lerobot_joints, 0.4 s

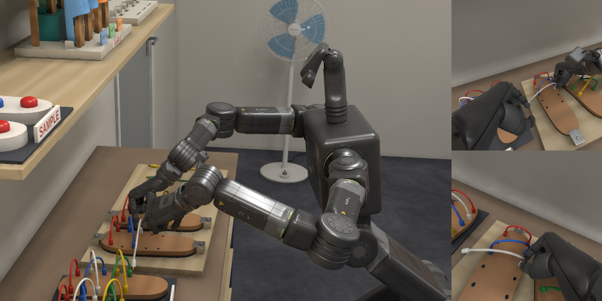R joints 103 -7 -93 66 58 -74 97, 599 163 67, 6 25 -97, 98 -22 1, 0, tips 16 38 125, 17 54 126, 6 43 71, -10 40 63, -21 39 57. L joints 89 74 -63 96 104 -65 21, 523 331 151, -7 -46 -88, -99 15 0, 9, tips 15 -29 124, 15 -64 126, 6 -43 74, -10 -40 66, -21 -39 59. Torso joints 192. Base. Camera 470 1746 911, -6 -93 -37, -100 5 3
{"right_j1.pos": 102.9, "right_j2.pos": -7.2, "right_j3.pos": -93.1, "right_j4.pos": 65.9, "right_j5.pos": 57.8, "right_j6.pos": -74.3, "right_j7.pos": 96.5, "right_grip.pos": 0, "right_thumb_x.pos": 16.0, "right_thumb_y.pos": 38.4, "right_thumb_z.pos": 124.9, "right_index_x.pos": 17.0, "right_index_y.pos": 54.2, "right_index_z.pos": 126.3, "right_middle_x.pos": 6.4, "right_middle_y.pos": 43.1, "right_middle_z.pos": 70.7, "right_ring_x.pos": -9.7, "right_ring_y.pos": 40.4, "right_ring_z.pos": 62.8, "right_little_x.pos": -21.3, "right_little_y.pos": 39.4, "right_little_z.pos": 56.6, "left_j1.pos": 88.9, "left_j2.pos": 74.1, "left_j3.pos": -63.2, "left_j4.pos": 96.3, "left_j5.pos": 103.9, "left_j6.pos": -65.0, "left_j7.pos": 21.2, "left_grip.pos": 10, "left_thumb_x.pos": 15.0, "left_thumb_y.pos": -29.3, "left_thumb_z.pos": 124.0, "left_index_x.pos": 15.4, "left_index_y.pos": -64.1, "left_index_z.pos": 125.7, "left_middle_x.pos": 6.1, "left_middle_y.pos": -43.4, "left_middle_z.pos": 74.0, "left_ring_x.pos": -9.9, "left_ring_y.pos": -39.9, "left_ring_z.pos": 66.1, "left_little_x.pos": -21.4, "left_little_y.pos": -39.5, "left_little_z.pos": 59.2, "t1.pos": 192.4, "forward.pos": 0.0, "left.pos": 0.0, "turn_left.pos": 0.0}

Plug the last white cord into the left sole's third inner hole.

{"right_j1.pos": 102.0, "right_j2.pos": -8.0, "right_j3.pos": -93.8, "right_j4.pos": 65.1, "right_j5.pos": 57.7, "right_j6.pos": -74.3, "right_j7.pos": 96.5, "right_grip.pos": 0, "right_thumb_x.pos": 16.2, "right_thumb_y.pos": 48.8, "right_thumb_z.pos": 121.3, "right_index_x.pos": 18.2, "right_index_y.pos": 43.1, "right_index_z.pos": 122.5, "right_middle_x.pos": 6.4, "right_middle_y.pos": 43.1, "right_middle_z.pos": 70.6, "right_ring_x.pos": -9.8, "right_ring_y.pos": 40.1, "right_ring_z.pos": 62.8, "right_little_x.pos": -21.0, "right_little_y.pos": 39.3, "right_little_z.pos": 56.4, "left_j1.pos": 89.1, "left_j2.pos": 74.0, "left_j3.pos": -63.1, "left_j4.pos": 96.1, "left_j5.pos": 104.0, "left_j6.pos": -65.2, "left_j7.pos": 21.2, "left_grip.pos": 10, "left_thumb_x.pos": 15.0, "left_thumb_y.pos": -29.3, "left_thumb_z.pos": 124.0, "left_index_x.pos": 15.2, "left_index_y.pos": -63.8, "left_index_z.pos": 125.6, "left_middle_x.pos": 6.0, "left_middle_y.pos": -43.5, "left_middle_z.pos": 73.5, "left_ring_x.pos": -9.9, "left_ring_y.pos": -39.9, "left_ring_z.pos": 66.1, "left_little_x.pos": -21.2, "left_little_y.pos": -39.5, "left_little_z.pos": 59.3, "t1.pos": 191.6, "forward.pos": 0.0, "left.pos": 0.0, "turn_left.pos": 0.0}
